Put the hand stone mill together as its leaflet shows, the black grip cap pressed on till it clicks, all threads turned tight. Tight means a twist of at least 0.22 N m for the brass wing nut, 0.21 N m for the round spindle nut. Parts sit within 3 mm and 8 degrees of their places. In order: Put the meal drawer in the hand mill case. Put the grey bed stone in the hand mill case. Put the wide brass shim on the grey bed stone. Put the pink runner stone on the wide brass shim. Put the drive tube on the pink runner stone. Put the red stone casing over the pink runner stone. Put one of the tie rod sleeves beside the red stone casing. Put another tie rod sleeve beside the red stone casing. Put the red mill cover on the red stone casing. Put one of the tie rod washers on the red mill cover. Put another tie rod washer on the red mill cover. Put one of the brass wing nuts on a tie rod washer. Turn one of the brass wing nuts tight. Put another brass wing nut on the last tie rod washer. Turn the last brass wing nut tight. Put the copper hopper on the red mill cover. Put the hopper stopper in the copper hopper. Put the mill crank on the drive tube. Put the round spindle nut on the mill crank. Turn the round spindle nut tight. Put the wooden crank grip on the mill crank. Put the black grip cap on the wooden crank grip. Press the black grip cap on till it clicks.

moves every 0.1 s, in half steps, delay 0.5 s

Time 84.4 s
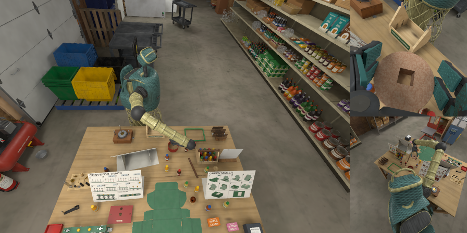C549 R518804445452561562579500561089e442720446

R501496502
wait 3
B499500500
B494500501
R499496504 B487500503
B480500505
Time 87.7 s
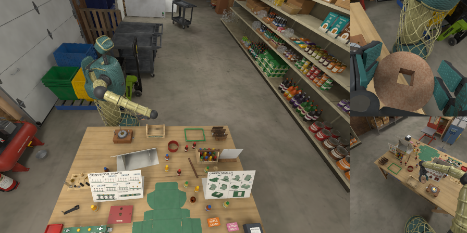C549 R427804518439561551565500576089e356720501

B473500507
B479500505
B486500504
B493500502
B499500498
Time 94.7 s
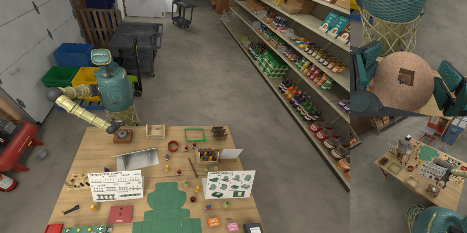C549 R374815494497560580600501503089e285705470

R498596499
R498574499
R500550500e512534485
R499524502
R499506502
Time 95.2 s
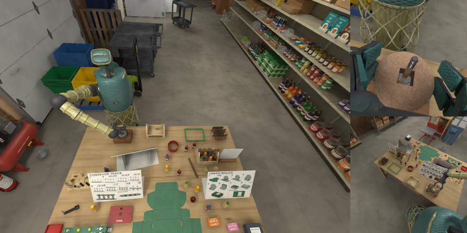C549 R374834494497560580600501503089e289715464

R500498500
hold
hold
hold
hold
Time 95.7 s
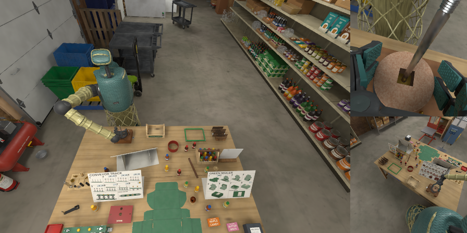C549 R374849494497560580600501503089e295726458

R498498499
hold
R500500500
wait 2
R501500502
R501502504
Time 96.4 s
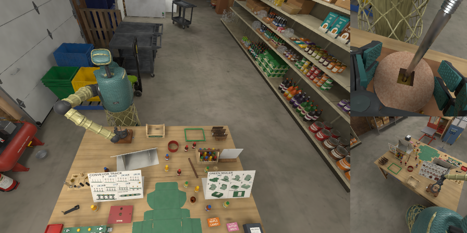C549 R373849494497561580600501503089e295726458

R500504506502500499500
R501504504
R501504502
R501504502
R501504502
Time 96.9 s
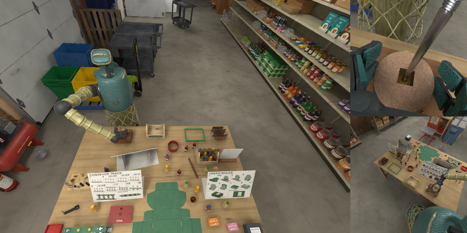C549 R374850494497561580600501503089e295726458

R500504500
hold
R500502500
hold
hold
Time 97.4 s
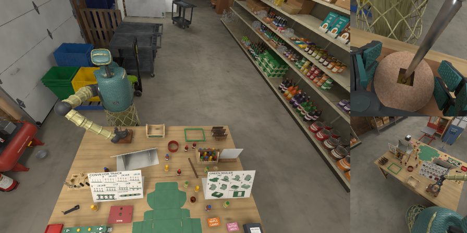C549 R374851495497560580600500503089e295728457

R499502502
R501500502
hold
hold
R501500504
R502500507
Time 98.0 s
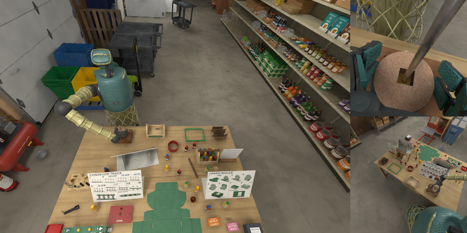C549 R374852495497560580600500503089e296728457

hold
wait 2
R498500499
R499500498
hold
hold
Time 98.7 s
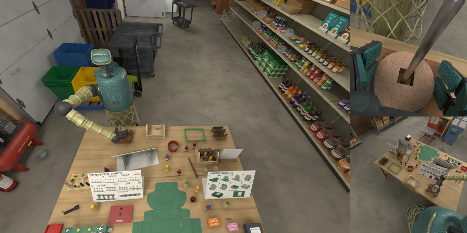C549 R374852496497560580600500503089e296728457

hold
R500502500500500500515
hold
hold
R500500500
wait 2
R500476500
R501452498
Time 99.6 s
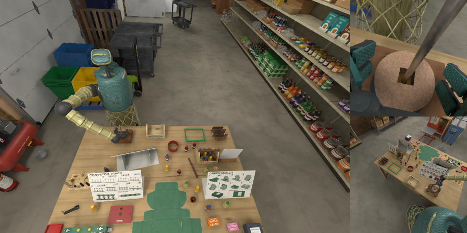C549 R374852496497560580600500503104e296728457

R494442490498500499500
R483450477496500499500e467466516
R465462445490500499500e454464517
R444474413484498500460e447466519
R433486395480498499460
R428494388478498498460
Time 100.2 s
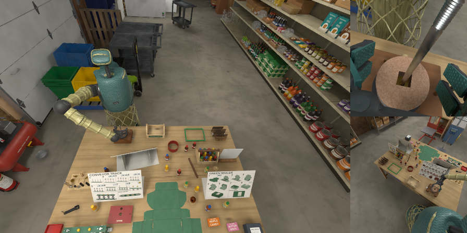C549 R373844495498560580600500503104e293722460

R427498385478498498460
R427498385478498498472e455488513
R427498385477498500500e458492512
R427498385477498500500e462494511
R427498385475496500500e465496507
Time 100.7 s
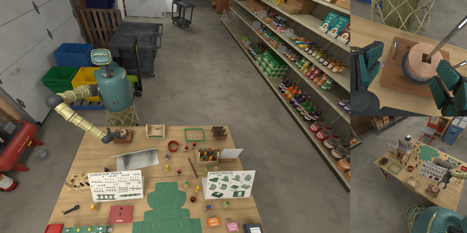C549 R361838475498570571600499503072e282715464

R427500385475496500500
R427498384475498500500
R427498384477498500500
R427498384477496500500e473512501
R427500384475496500500e471516499
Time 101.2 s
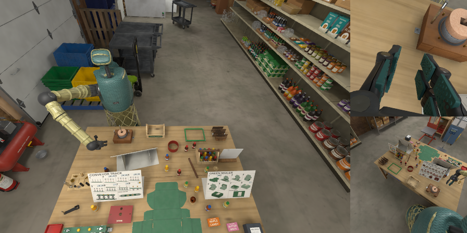C549 R339837441499584554600498505036e267712468

R425498383475498500500e474516497
R425496383475498500500e479518494
R427498385475498500500e481522493
R429498384475498500500e484528490
R427498384475498500500
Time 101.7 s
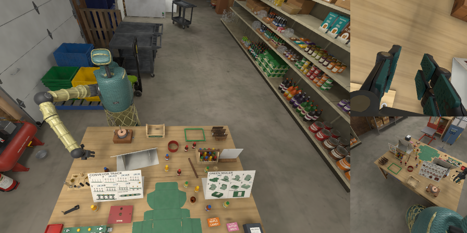C549 R321837413499593538600498508036e261714468

R427498385475498500500
R432502391477498500500
R441506404479498501500
R458516431483498502500e495534486
R475520460489498501500
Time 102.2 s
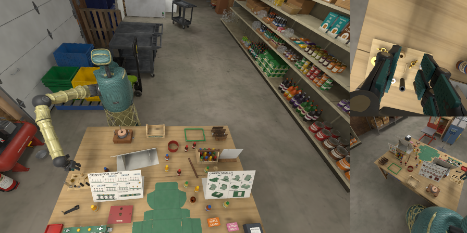C549 R299835378500599516600498510036e254722465

R490514483
R500504494496500501500
hold
hold
hold
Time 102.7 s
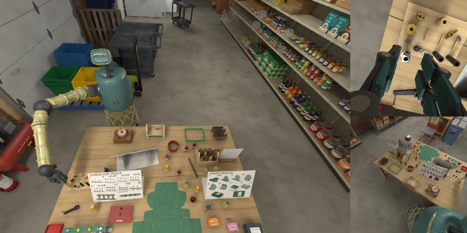C549 R285838357500600501599500511036e253731461

hold
R502512507500502500500
R505526512500504500500
R504542509
R501552504
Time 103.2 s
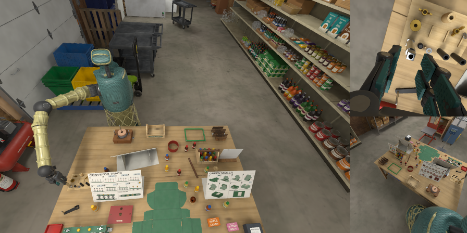C549 R285839356500600499599500511036e253732461

R499554502
R500548500
R502534501
R501520502500502500500
R501508502e494510498
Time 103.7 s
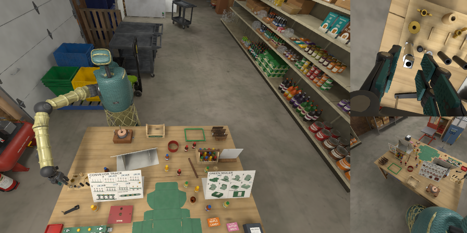C549 R285846358500600500600500510036e253733460

R500500500500500500500e492508500
R500498500e496502501
R502498501500500500472
hold
hold
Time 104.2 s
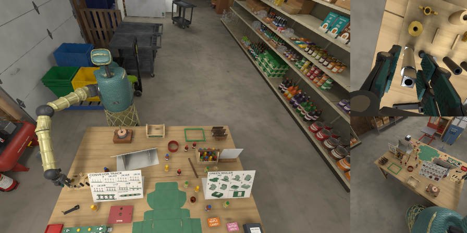C549 R285856357500600500600500509036e255739458

hold
hold
hold
R500480500
R502458501
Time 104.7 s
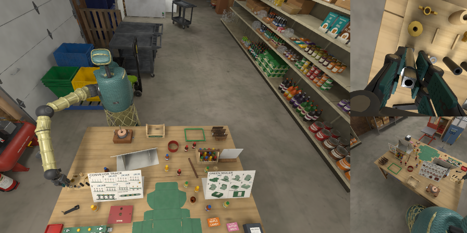C549 R285856357500600500600500509018e254740458

R503438503
R506426508500498500500
R515406521500494500500
R525392538500488500500e482430539
R540392560502480501500e478424546
R554406578502476501500e481424549
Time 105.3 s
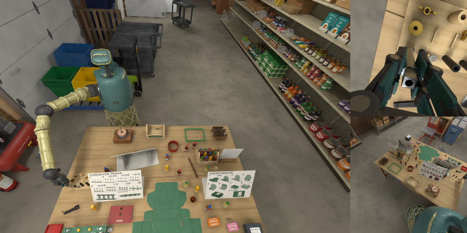C549 R285852357500600500600500509018e254737459

R563428591502472501500
R569444599502468501500
R572458604502466501500
R574468604502466501500e490456539
R575472607502466499500e489462534
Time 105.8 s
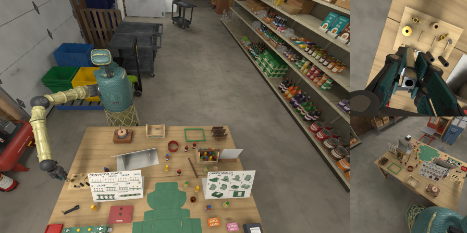C549 R290827365500600499598500518018e250721468

R573474606502466499500e495462534
R573474606502466501500e500464531
R575476609502466501500
R575476607502466499500
R575476607502466499500e510472523
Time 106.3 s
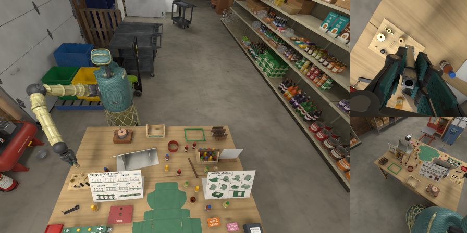C549 R308813391499600499589501545018e247703480

R573474606502466501500e513474520
R573476606502466501500e518476519
R575476607502466499500e520476518
R575476607502466499500e525478515
R575474607502466501500e530476512
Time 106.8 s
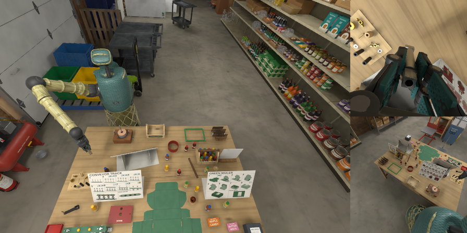C549 R327807419500600499571501570018e247693489

R573474606502466501500e532478511
R575476607502466499500e536478512
R573476606502466499500e541482511
R573476606502466501500e545482508
R572478604502466501500
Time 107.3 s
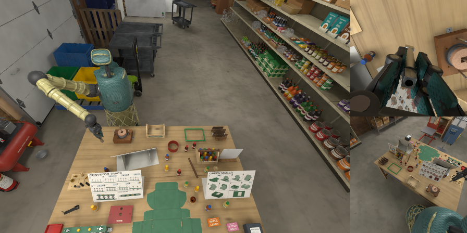C549 R347800448500600499546501589018e253685495

R566484594502470499500
R556494579502476499500
R534510550502484499500
R518520525502490499500
R508516508
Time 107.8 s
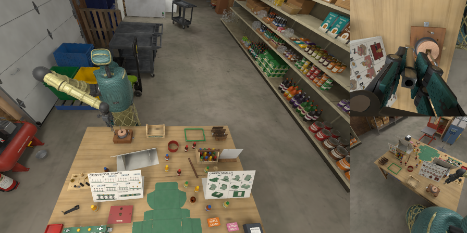C549 R366794476499600499516502599018e263679499

R501506502
hold
hold
R494500500
R485502500
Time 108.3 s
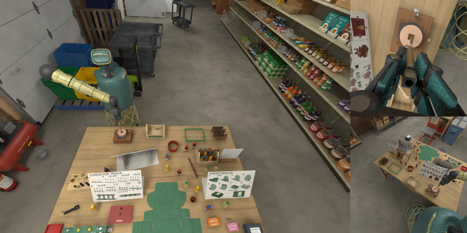C549 R378794493500600499497501600018e274676500

R481502501
R483502502501502498500e478506496
R491502502
R496502501
R500504500
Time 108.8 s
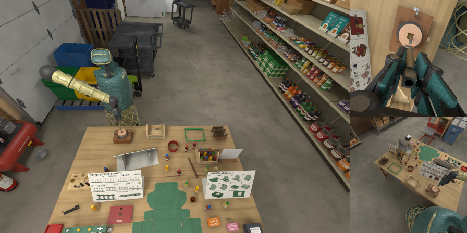C549 R377795493500600500497500600018e273676500

R502506501
R500506500
R500506500
R500506500
R499506502
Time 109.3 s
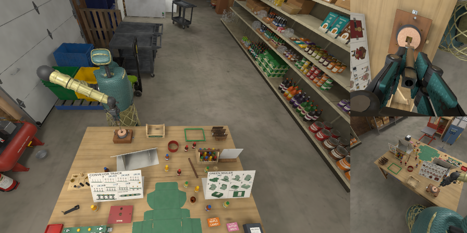C549 R374795493501600500498500600018e270677499

R499504502
hold
hold
R502524501
R502550501
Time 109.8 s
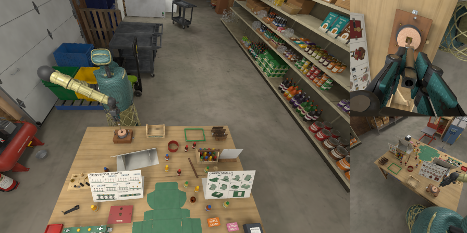C549 R374797493501600500498500600018e271677499

R502566501e535516476
R500572500
R498576501
R499574502
R502564501e545516479
